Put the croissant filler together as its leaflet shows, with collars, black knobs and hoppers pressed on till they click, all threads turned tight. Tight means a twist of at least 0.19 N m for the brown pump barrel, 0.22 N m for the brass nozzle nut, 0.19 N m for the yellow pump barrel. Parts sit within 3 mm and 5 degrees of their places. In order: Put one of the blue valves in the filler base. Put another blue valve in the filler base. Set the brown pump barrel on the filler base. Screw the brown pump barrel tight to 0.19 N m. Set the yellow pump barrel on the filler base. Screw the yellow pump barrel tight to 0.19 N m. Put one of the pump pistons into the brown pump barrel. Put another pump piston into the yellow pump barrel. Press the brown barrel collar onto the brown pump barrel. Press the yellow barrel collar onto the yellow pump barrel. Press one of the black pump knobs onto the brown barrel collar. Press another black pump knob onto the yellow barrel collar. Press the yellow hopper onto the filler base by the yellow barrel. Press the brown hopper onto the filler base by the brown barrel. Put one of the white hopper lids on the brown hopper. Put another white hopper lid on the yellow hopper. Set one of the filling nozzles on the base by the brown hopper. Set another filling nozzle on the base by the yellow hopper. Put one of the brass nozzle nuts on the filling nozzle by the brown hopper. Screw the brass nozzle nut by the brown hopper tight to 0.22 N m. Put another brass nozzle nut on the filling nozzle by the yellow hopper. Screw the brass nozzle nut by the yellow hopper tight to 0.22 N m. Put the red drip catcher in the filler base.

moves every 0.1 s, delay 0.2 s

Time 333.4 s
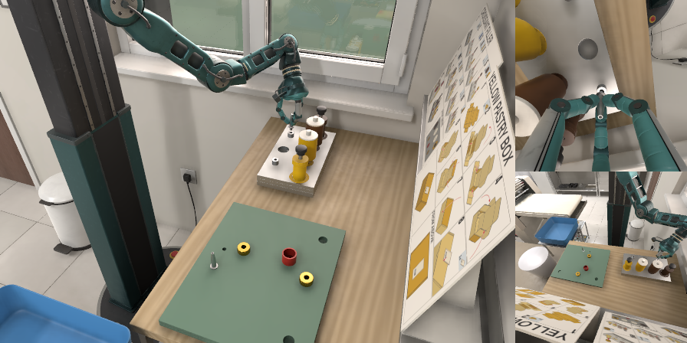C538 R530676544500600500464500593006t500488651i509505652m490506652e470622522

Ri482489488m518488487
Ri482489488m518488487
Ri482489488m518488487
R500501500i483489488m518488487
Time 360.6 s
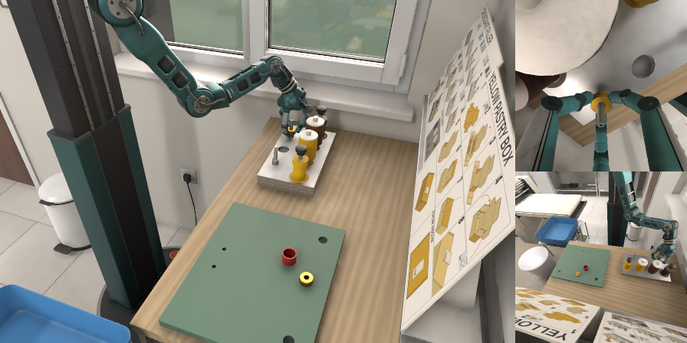C538 R530685544501600499400501498028t500478651i520511652m481511652e457636509

Ri483489491m518492491
Ri483489491m518492491
R500500499500503500500t500517492i479487488m522489488
R500500499500520500500t500524487i470482480m531484480
R500500500500539500500t500525486i469481479m532484478
R500500500500549500500t500526486m532483478
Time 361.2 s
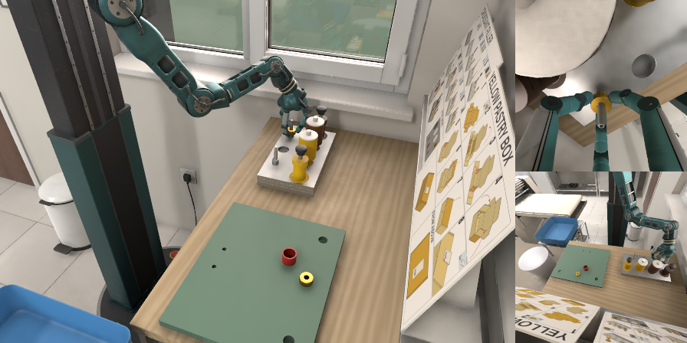C538 R530685544500600499400500508027t500478651i519511652m481511652e457636510

R500500500500551500500i470482479m532483478
R500500500500551500500i470482479m532484478
R500500500499551500500i470481479m532484478
R500500500499551500500i470481479m532484478
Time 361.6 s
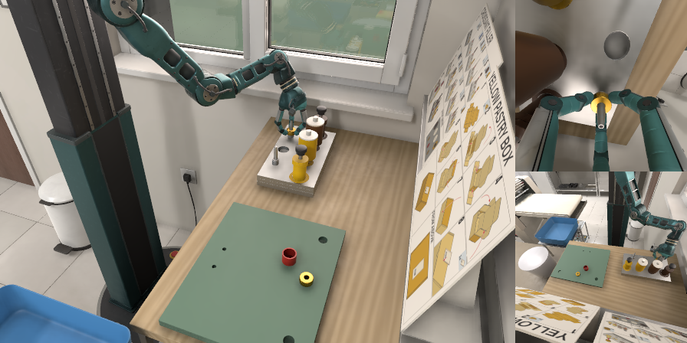C538 R531685544500600500424500565027t500478651i519511651m482511652e462631516

R501500500500550500500i470481479m532484478
R501500500500546500500i470481479m532484479
R501500500500541500500i469481479m532484479
R500500500500533500500i469481479m532484479
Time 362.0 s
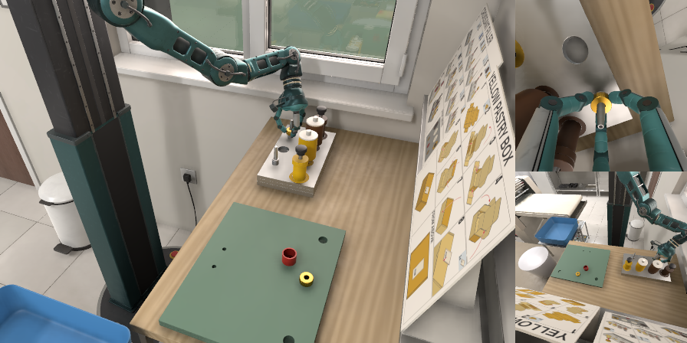C538 R531685544500600499494501600027t500478651i519511651m482510652e476615525

R500500500500518500500i469481479m532484479
R500500500500506500500i470481479m532484479
Ri469481479m532484479
Ri469481479m531484479
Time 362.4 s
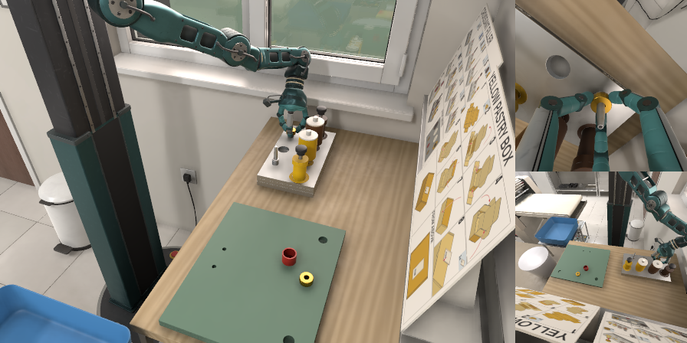C538 R531685544499600499524501597027t500478651i519511651m482510652e483605528

Rt500516492i480488489m520490489
Rt500503499i496498499m504498499
Rt500499500i501500500m499500500
R500499500t500499500i501501500m499501500
R500499500500492499500t500499500i501501500m499501500
R500500500501473499500t500499500i501501500m499501500
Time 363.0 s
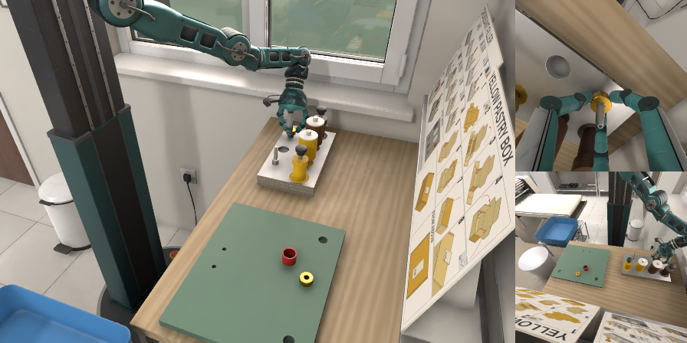C538 R531685544499600499524501597031t500476652i521512652m480511652e483605528

R499500500501457500500t500499499
R499500499500450500500t500499499
R499500499499449500500
R499500499499450500500t500501500
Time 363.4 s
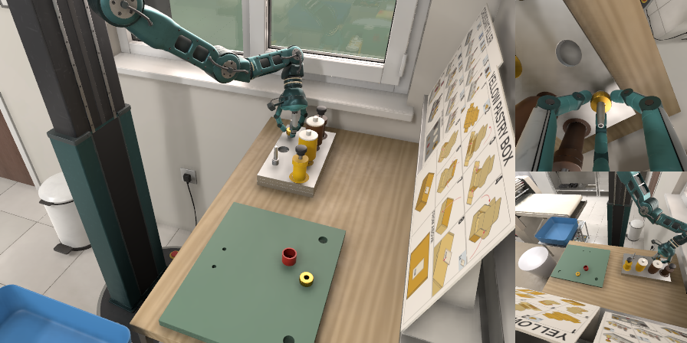C538 R531685544500600501481499598034t500474651i522513652m479512652e475617524

R500500500500449500500t500500501i501501500m498501500
R500500500500449500500
R500500499500450500500t500499501m498501500
R500500499500449500500t500498500
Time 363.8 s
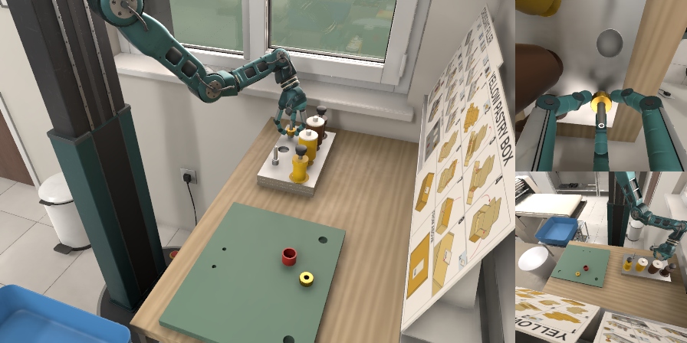C538 R531685544499600500415500553035t500474652i523513652m478513652e462631516

R500500499501457499500m499501500
R500500499501476499500t500499500i501500500
R500500499500492500500
hold
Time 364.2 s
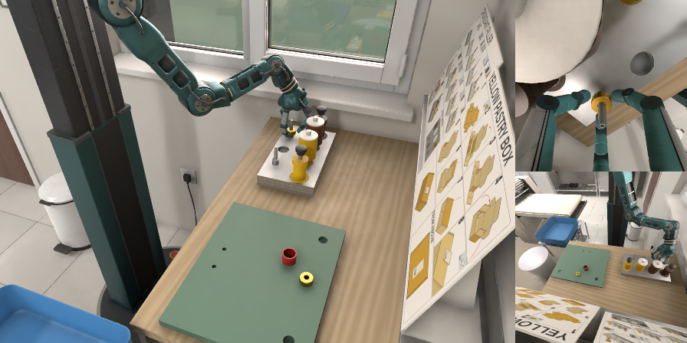C538 R531685544500600500400500500038t500473652i523513652m477514652e458636510

hold
hold
hold
R499501499
hold
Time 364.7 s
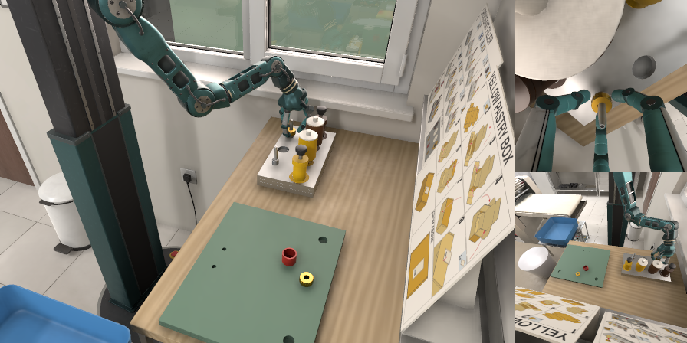C538 R531685544500600500400500498038t500473652i524514652m476514652e457636509

hold
hold
Rt500503500i496498500m504498500
Rt500504500
R500499500500501500500i496498500m504498500
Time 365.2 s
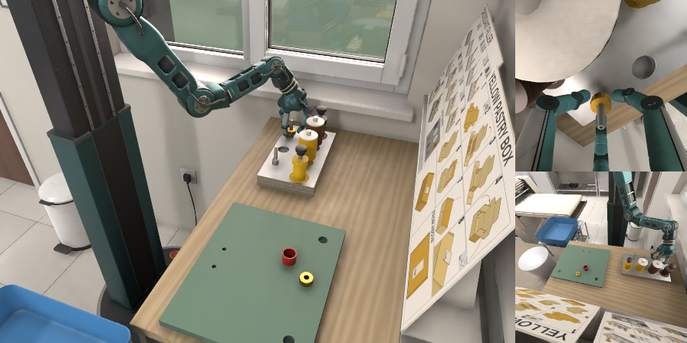C538 R531685544500600500400500498037t500473652i523514652m477514652e457636509

R500499501500504500500t500504500i496498500m502499500
R500500500500521500500t500504500i496498500m500500499
R500500500500539500500t500504498i494497497m507496497
R500500501500549500500t500514494i482490490m520489490
